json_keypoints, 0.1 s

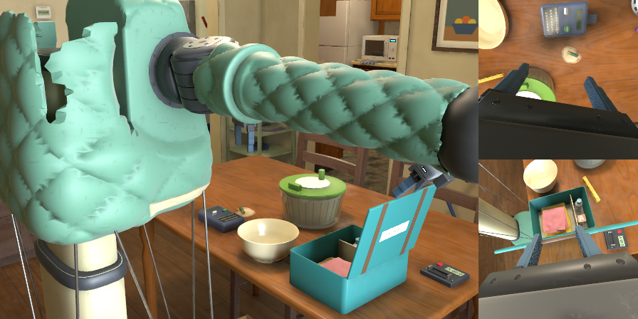R 512 -424 320, 2 68 -73, 100 -3 0, 60. L 574 252 282, 0 0 -100, 30 95 0, 100. Base. Camera -487 -1027 720, 60 74 -28, 77 -63 -1
{"right": {"points": [508.9, -505.6, 407.7, 471.9, -422.7, 319.7, 551.6, -425.2, 319.9]}, "left": {"points": [574.2, 251.8, 402.0, 591.5, 309.2, 281.9, 555.7, 194.4, 282.1]}, "base": [0.0, 0.0, 0.000]}

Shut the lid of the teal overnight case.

{"right": {"points": [509.0, -498.8, 410.6, 473.0, -417.6, 321.3, 549.8, -420.0, 321.2]}}
